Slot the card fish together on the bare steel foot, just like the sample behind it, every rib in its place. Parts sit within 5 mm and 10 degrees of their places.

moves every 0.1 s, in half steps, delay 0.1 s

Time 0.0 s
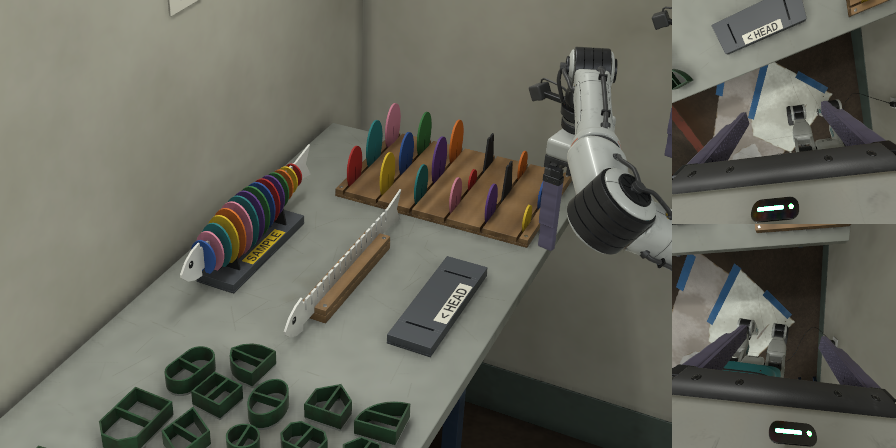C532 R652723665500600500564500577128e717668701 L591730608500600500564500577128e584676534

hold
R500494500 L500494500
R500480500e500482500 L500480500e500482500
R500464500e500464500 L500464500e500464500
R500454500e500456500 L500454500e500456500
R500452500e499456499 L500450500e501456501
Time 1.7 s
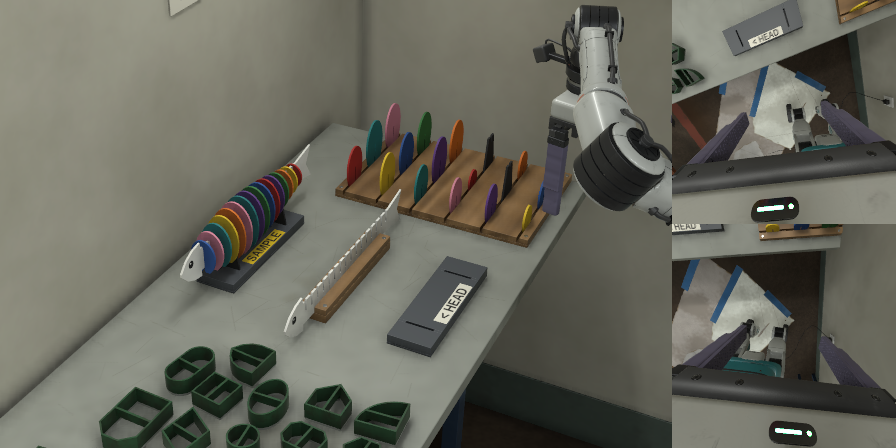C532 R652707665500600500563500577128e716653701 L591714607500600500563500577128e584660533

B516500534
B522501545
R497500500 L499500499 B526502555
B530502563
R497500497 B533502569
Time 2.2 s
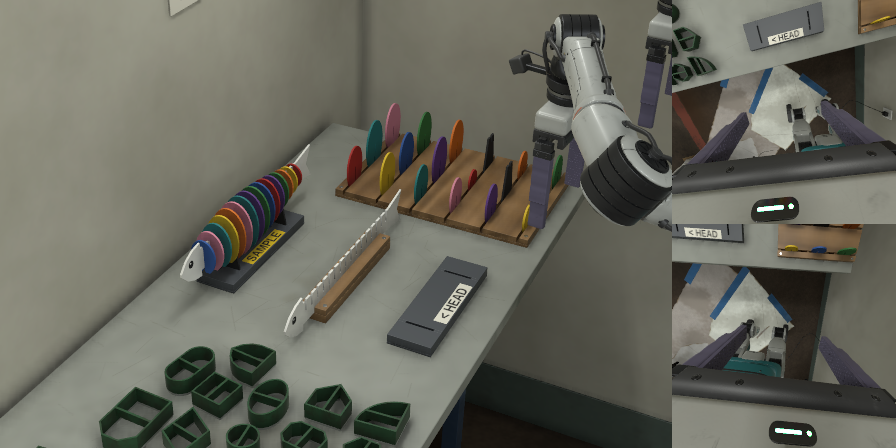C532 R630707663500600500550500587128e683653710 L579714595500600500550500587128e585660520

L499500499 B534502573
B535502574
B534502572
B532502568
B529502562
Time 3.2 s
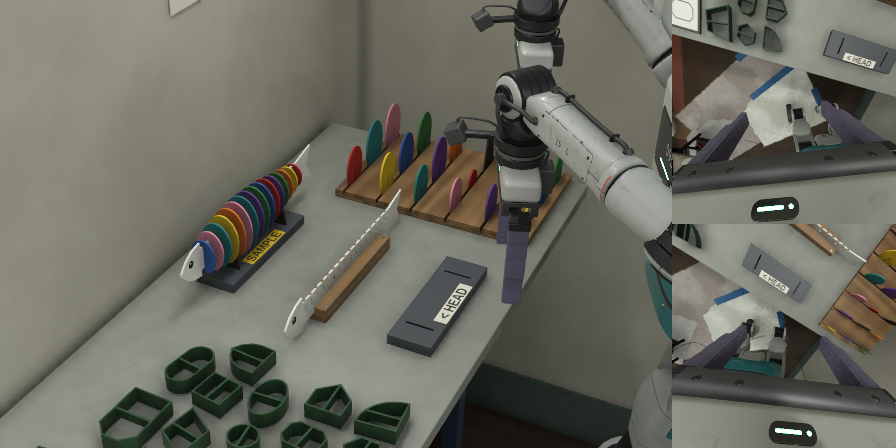C532 R574707638500600500506500600128e605653705 L559714555500600500506500600128e597660491

R503498503 L500500503
hold
R500500500
hold
hold
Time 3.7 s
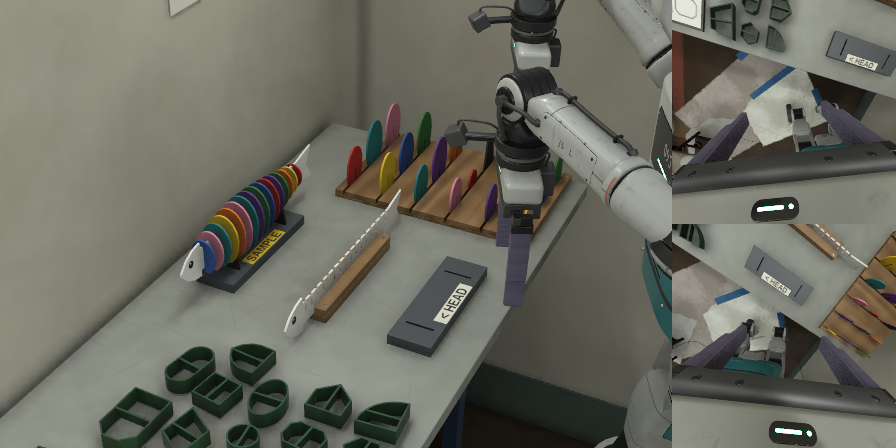C532 R574707638500600500506500600128e606653705 L559714555500600500506500600128e597660491

hold
R501506513500502500460 L489508503503506503460
R504516530500508500460 L476516507507516504460
R508528551500528500460 L469524511515534507460
R511536571500546500460 L463528514521550513500
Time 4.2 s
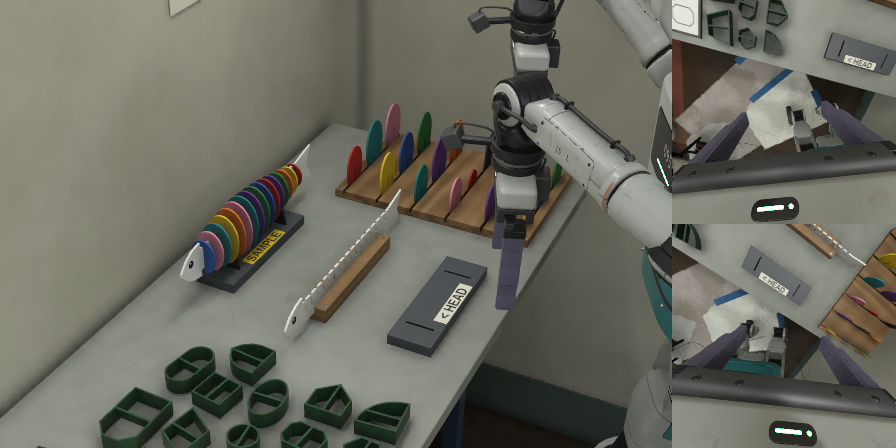C532 R575710642500600500512500599110e608656711 L555717556498600504515496599128e596664489

R513540579500556500460e550532560 L463530514523556514500
R513542582500560500460e555534556 L463530514524556513460
R512542584501562499460e553540551 L463530514525556514460
R511542582501562499460e553546549 L467532515525556514460
R513542582501560499465e553550546 L469532514524556516460
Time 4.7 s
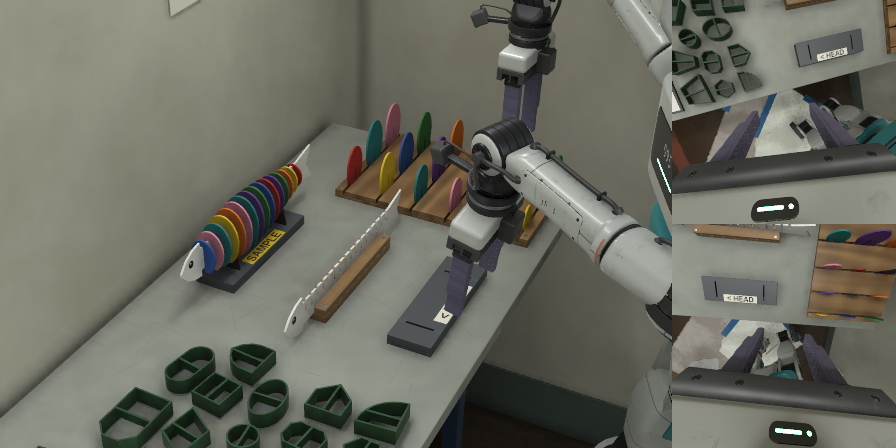C532 R578721665500600499563501578048e623667726 L545725560495595530564481574083e596677483

R513542582503560500500 L470532512524556516460
R512544581503562500500 L473534512525556514480
R512544581500562500500 L474534511525556514500
R512542584500562500500 L474534511524556516500e480532511
R512542584503562500500 L477534511523556514500e476528518
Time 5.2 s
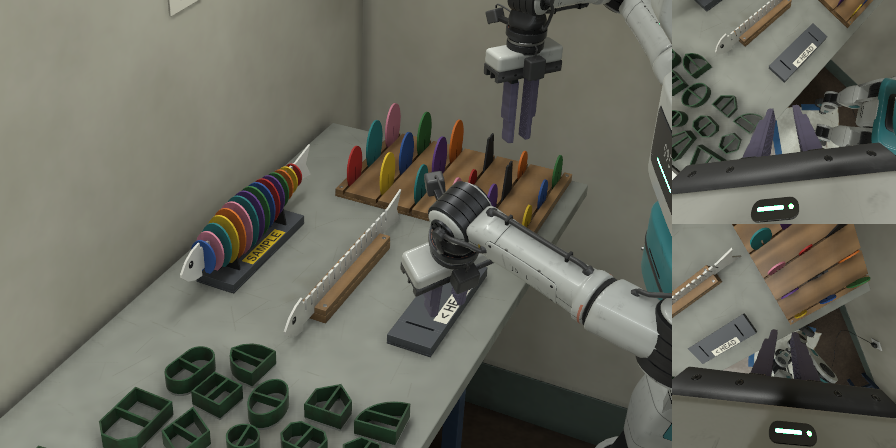C532 R581732685500600499594501534024e636681735 L538734563503586551593479530030e593686482

R511542582503562500500 L479536510523556514500
R512544581501560499500 L480536508524556516500
R513548579501560499500 L480536508524556516500
R512550575503558500500 L482536507523554514500
R509554567503542500500 L483532506517540511500
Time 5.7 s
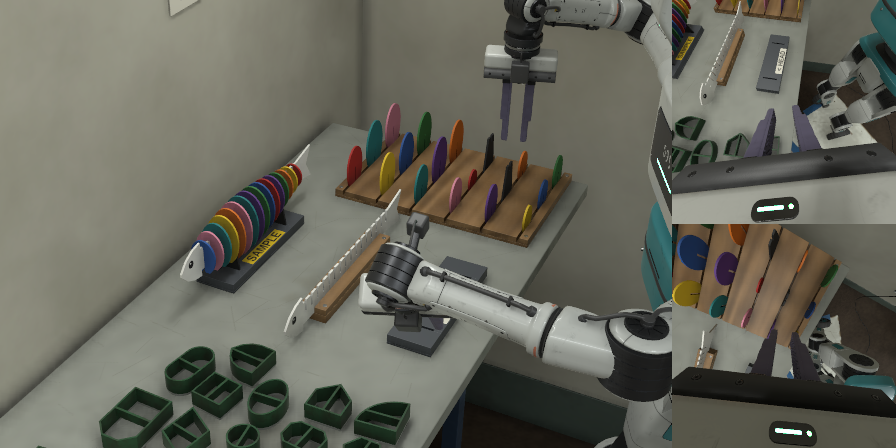C532 R585746710500600499595500470024e653700738 L531744566526574563595493468030e581699494

R508554554500524500500 L486526503510522507500
R505542531501510501500 L493514501
R503528514 L497504500
R500514503
R500504500500500500500
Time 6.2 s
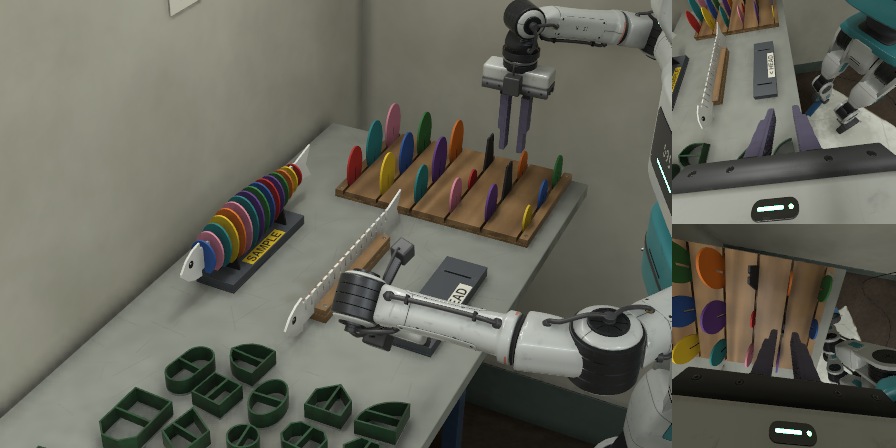C532 R586758720500600500589500454024e658705738 L529749566532571563589500454030e578701498

L500500500500500500500
hold
hold
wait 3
R501500501e504488501
Re504484501
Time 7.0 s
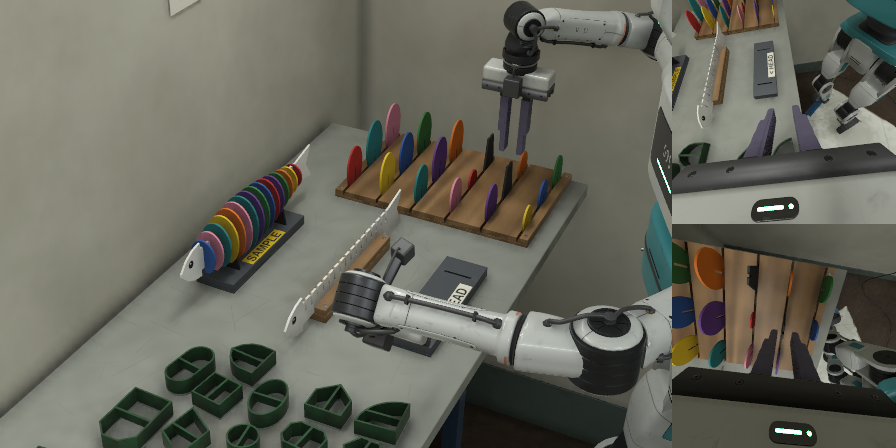C532 R586758721500600500589500454024e659704738 L529749566532571563589500454030e578701498

R501502501
R501500501500502500500e501490501
Re503482503
R499500499
Re499490501
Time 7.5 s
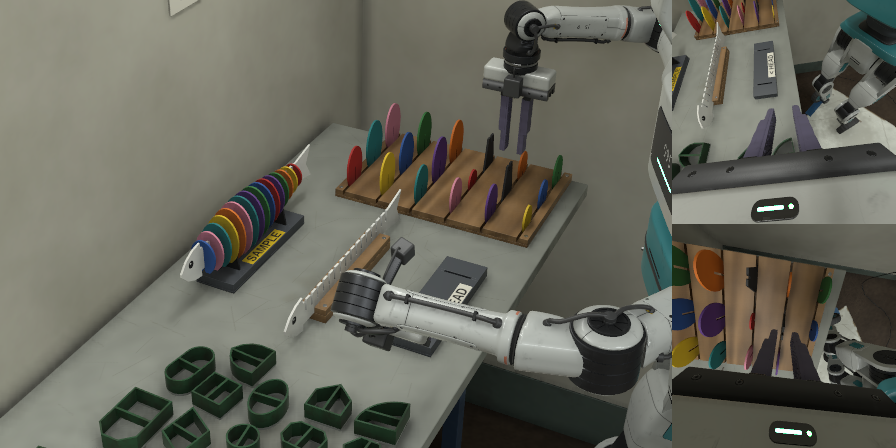C532 R587758721500600500588500453024e659701738 L529749566532571563589500454030e578701498

R497500497500498500500
hold
R499502499
hold
R500500500
hold
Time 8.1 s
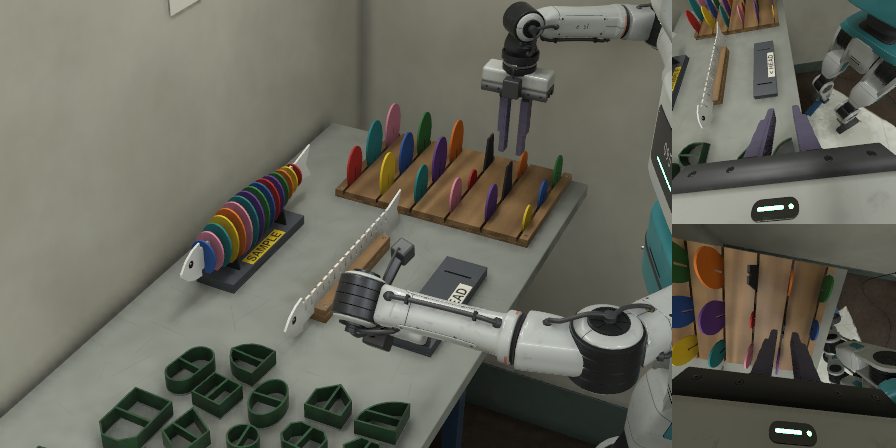C532 R586758720500600500589500454024e659700738 L529749566532571563589500454030e578701498

hold
R499514499
R499530499
R499546499
R500554500500502500500
R500544500
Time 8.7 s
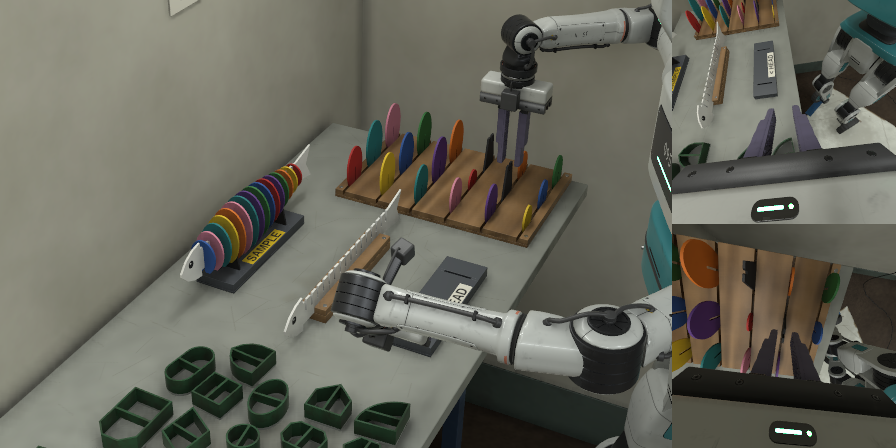C532 R586766720500600500589500454024e659700738 L529749566532571563589500454030e578701498

R500526500
R500512500
hold
hold
R500500500500500500476
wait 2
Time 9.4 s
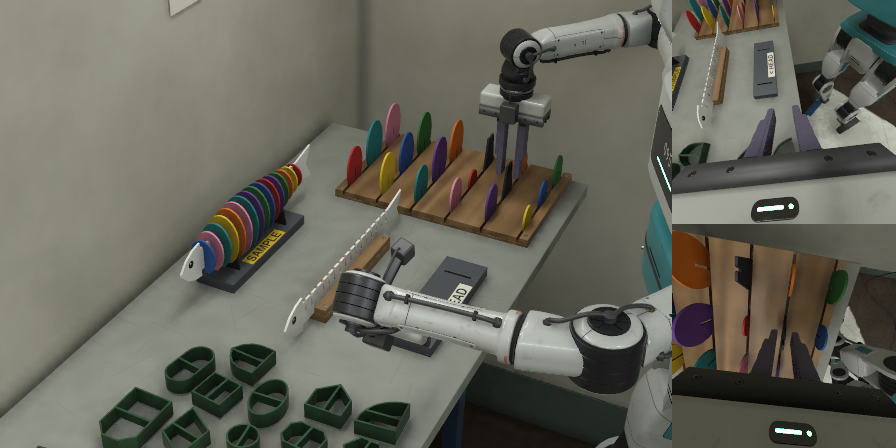C532 R586771720500600500588500453024e659700738 L529749566532571563589500454030e578701498

hold
hold
hold
hold
hold
R500486500
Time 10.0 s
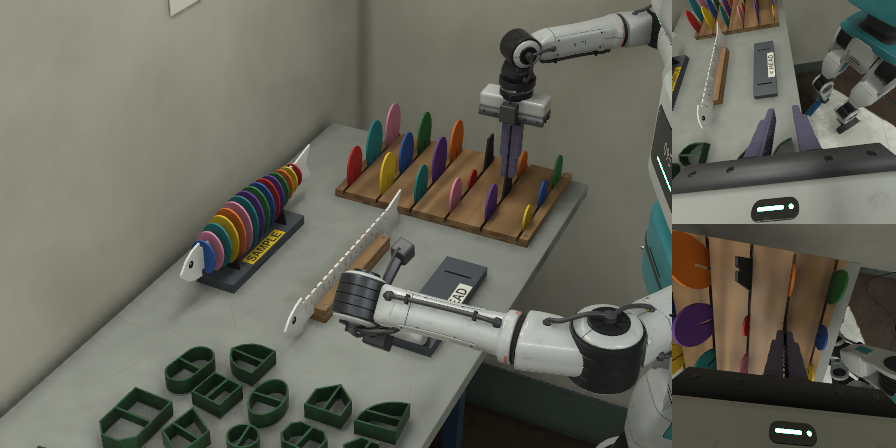C532 R586771720500600500588500453004e659700738 L529749566532571563589500454030e578701498

R500468500
R500444500
R499422499
R497410494500500500500
R493414482500496500500
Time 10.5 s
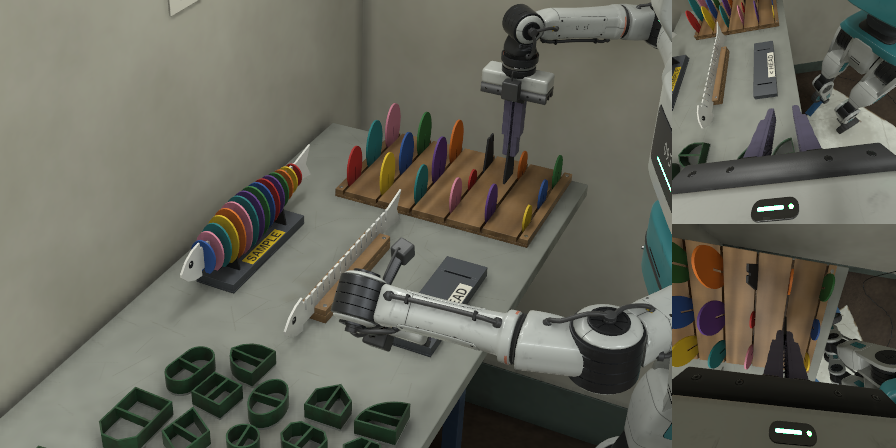C532 R586754719499600500588500453004e658699738 L529749566532571563589500454030e578701498

R479440453500476500500
R465472425501454499500
R458496412501442499500
R458510409499438499500
R461516409497436500500e427476488
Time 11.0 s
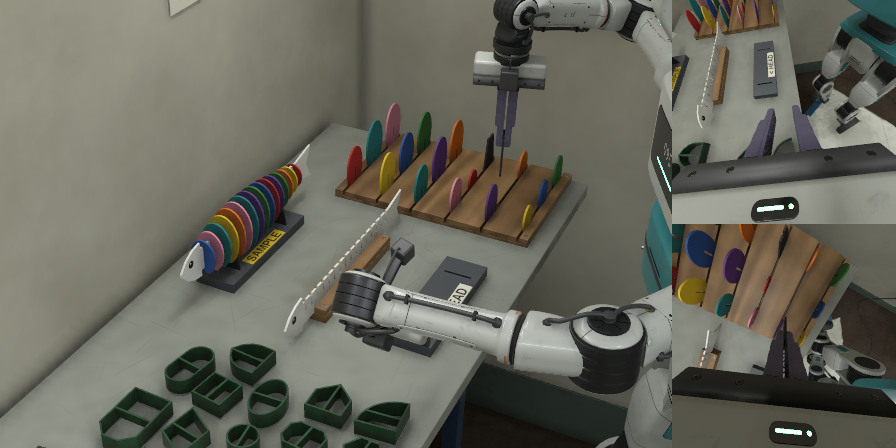C532 R578746702500600501599500488004e644695738 L529749566532571563589500454030e578701498

R461520409499436501500
R460520411499436501500
R460522411497436500500
R460520411497436500500
R460520411499436501500e416490457
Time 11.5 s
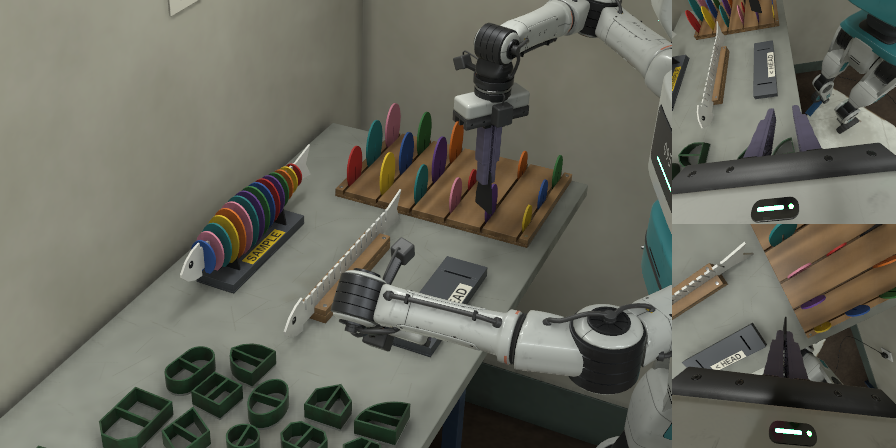C532 R566752674501600500584499554004e616690730 L529749566532571563589500454030e578701498

R460524411499436501500e418494451
R461528415499438501500e424502448
R465536425500452500500e435506451
R471542436499468501500
R482538459499484501500
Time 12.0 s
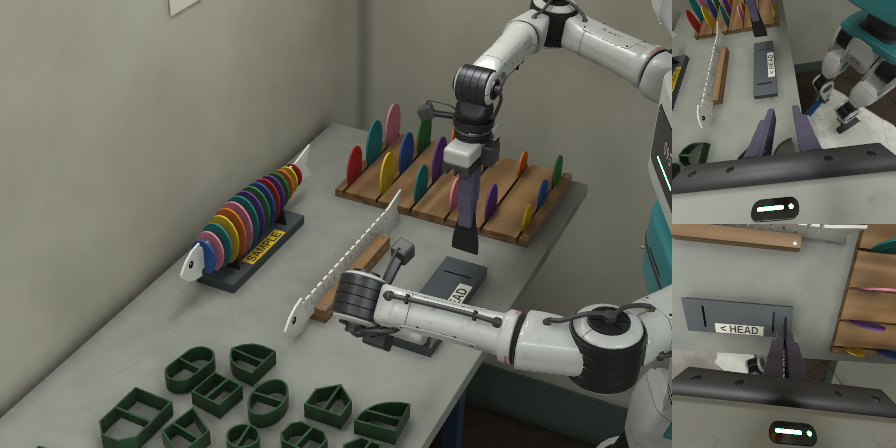C532 R556761652501600500547499588004e596690716 L529749566532571563589500454030e578701498

R492528483
R499516496
hold
hold
hold
R499498501
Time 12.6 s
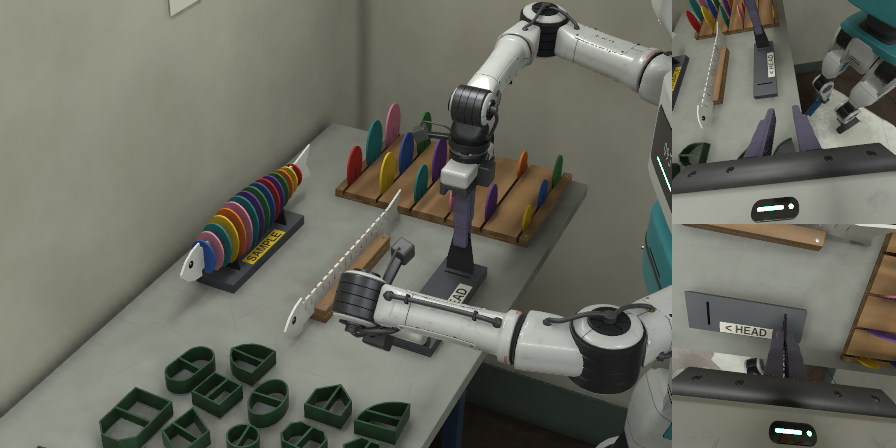C532 R555765650500600500546500589004e594692714 L529749566532571563589500454030e578701498

R497498503500502500500
R496502501
R497506500
R500510500
R500510500
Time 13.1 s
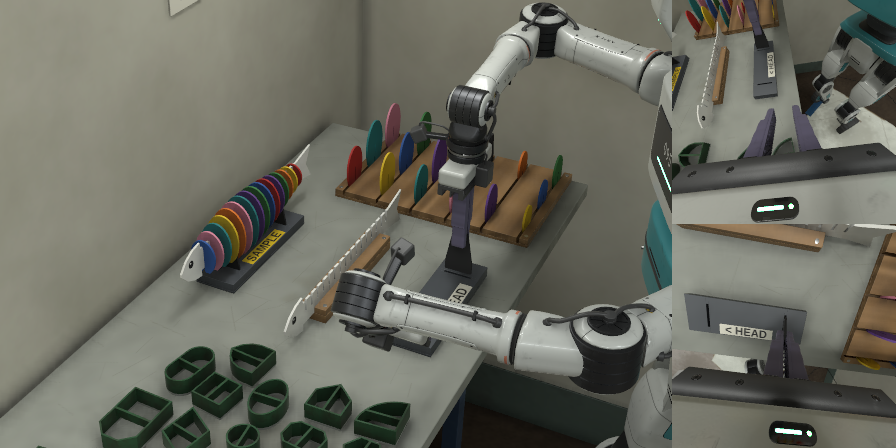C532 R555766650500600500547500588004e594692714 L529749566532571563589500454030e578701498

R500510500
R500512500
R500512500
R500510500
R501512501
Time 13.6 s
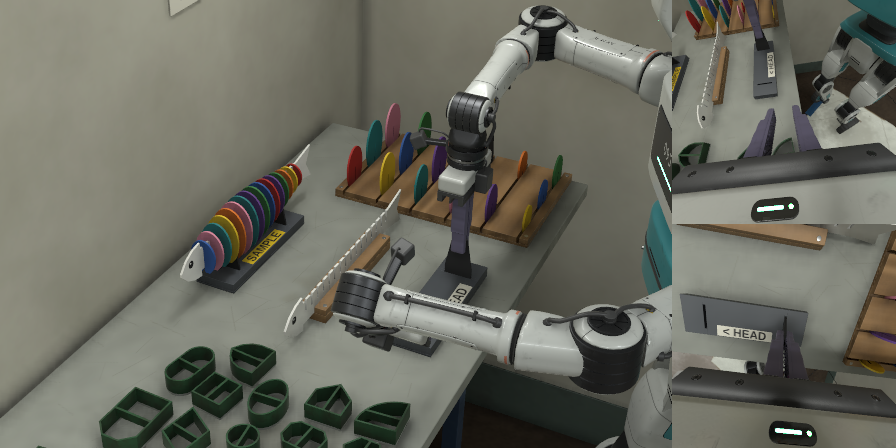C532 R555769650500600500547500588004e594694714 L529749566532571563589500454030e578701498

R501514501
R500514500
R500512500
R500510500
hold
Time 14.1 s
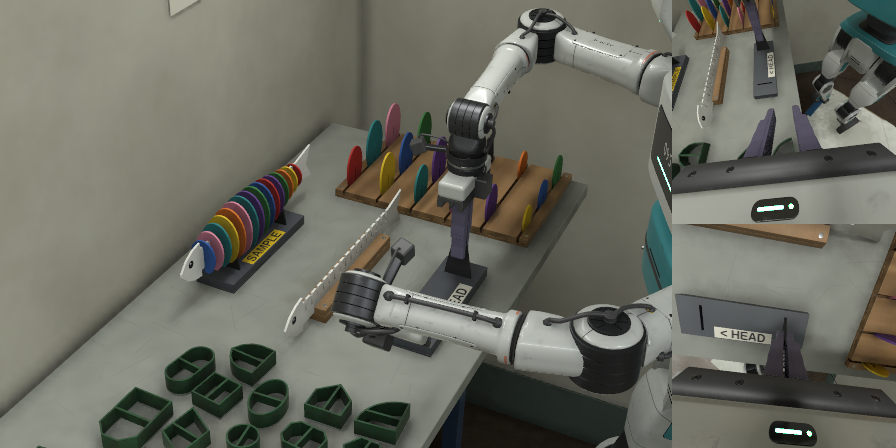C532 R555772650500600500547500588004e593695714 L529749566532571563589500454030e578701498

hold
hold
R500500500
hold
hold
hold
R500500500500500500510
R500500500500500500509
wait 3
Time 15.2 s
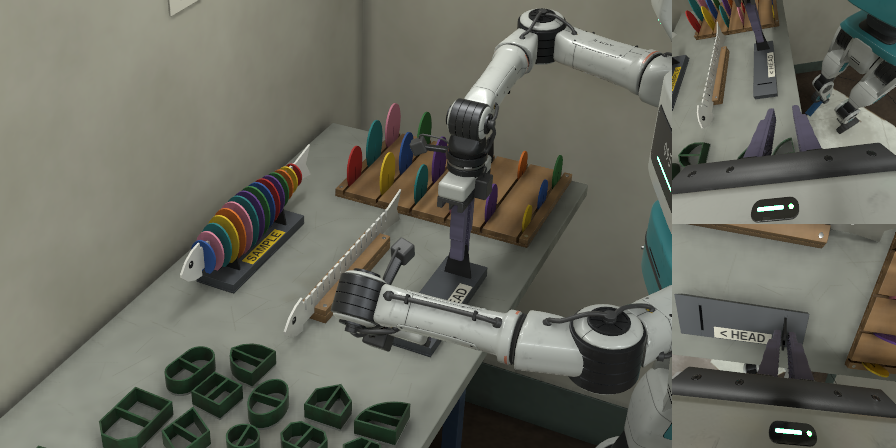C532 R555772650500600500547500588013e593695714 L529749566532571563589500454030e578701498

hold
R500496500
R500486500
R501470501
R501446501
R504432516500504500508
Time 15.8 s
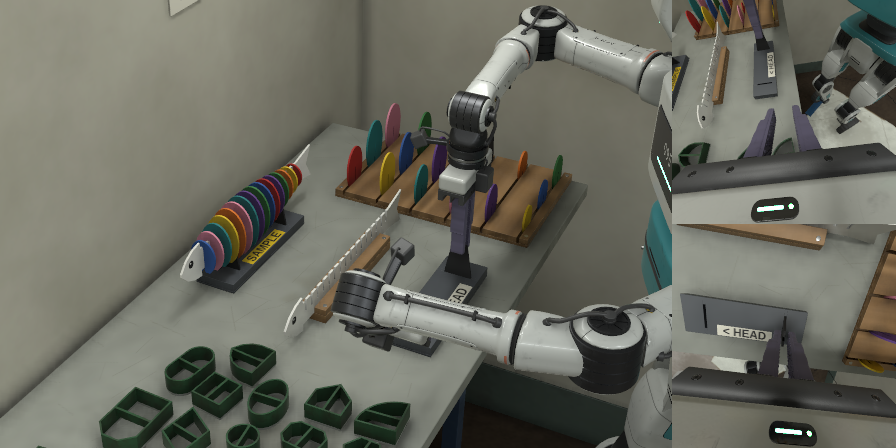C532 R555765650500600500547500588013e594692714 L529749566532571563589500454030e578701498

R512434547500516500500
R521448578500530500500
R526470603500546500500
R530488616501556499500
R533498619501560499500e594508553
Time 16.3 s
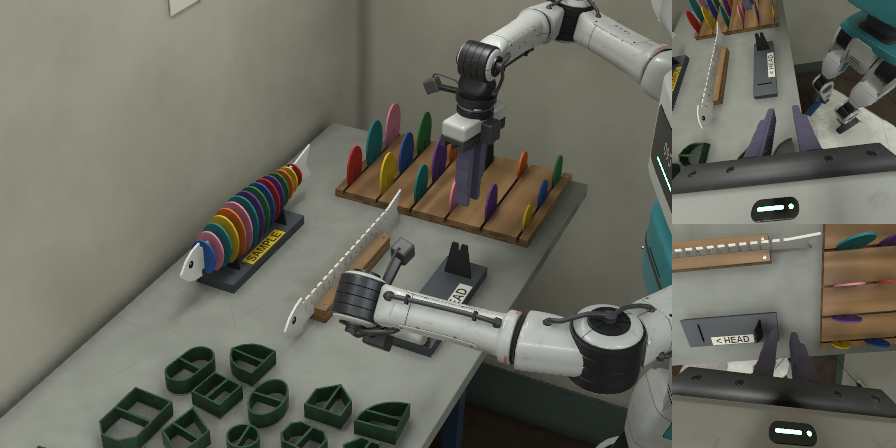C532 R561753673499600500574501568021e612690728 L529749566532571563589500454030e578701498

R533502619501560499500e593510543
R531504620501560499500e594514536
R531504620500560500500
R531502620500560500500
R531502620501560499500
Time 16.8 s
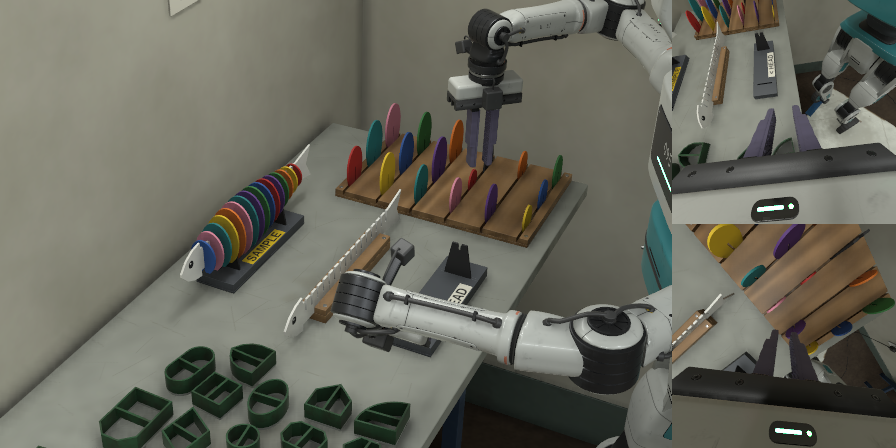C532 R569753703499600499598501521021e634693736 L529749566532571563589500454030e578701498

R531504620501560499500
R531506620501560499500
R531508618501560499500
R529514609503552500500
R523524589503534500500
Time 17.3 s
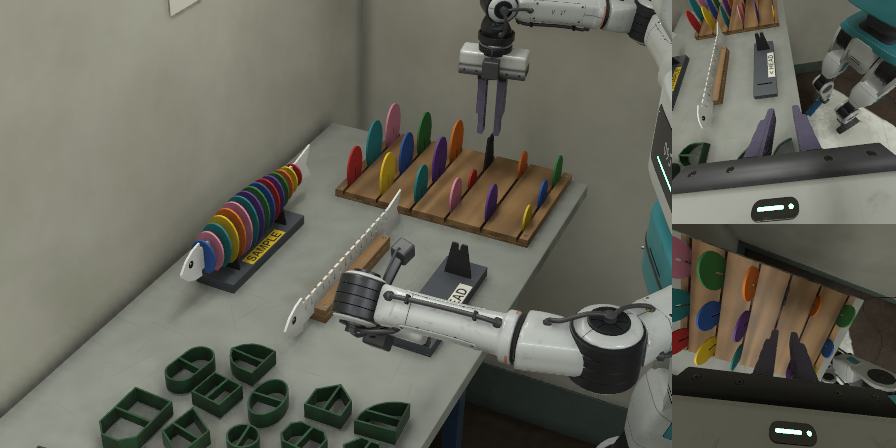C532 R578756739500600499592500460021e653698738 L529749566532571563589500454030e578701498

R516530565503516500500
R508528537
R503522514
hold
R500502500
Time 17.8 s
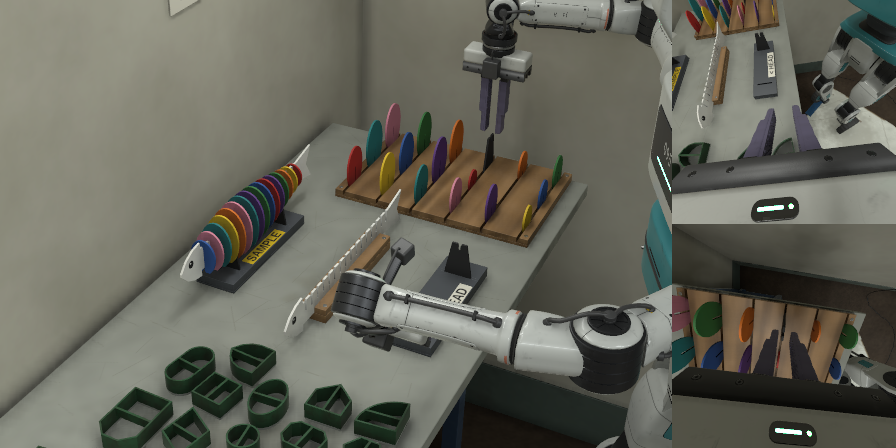C532 R580762749500600500589500454021e655698738 L529749566532571563589500454030e578701498

hold
hold
R499510499
R497522500
R497534500
R499540499
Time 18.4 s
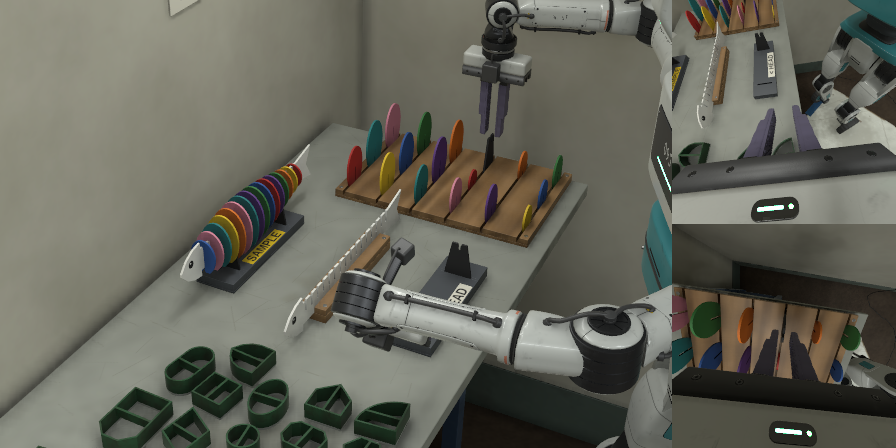C532 R580765749500600500589500454021e654698738 L529749566532571563589500454030e578701498

R500532500
R500518500
R500508500
hold
hold
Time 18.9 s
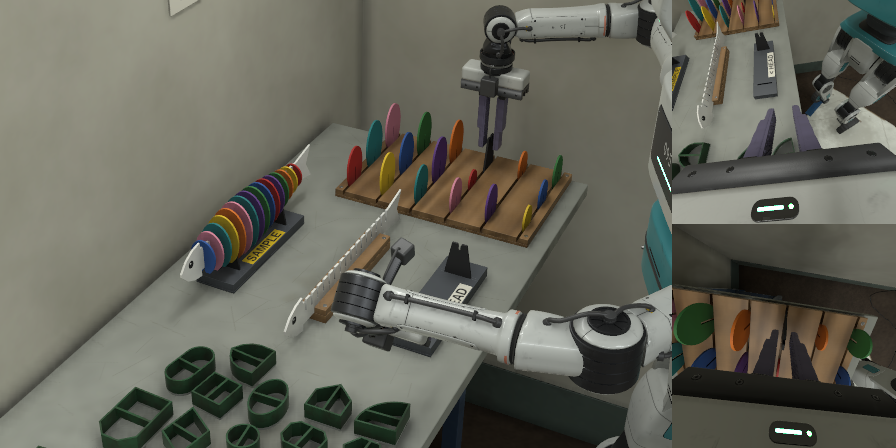C532 R580771749500600500589500454021e654698738 L529749566532571563589500454030e578701498

R500500500500500500480
hold
hold
hold
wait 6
R500486500
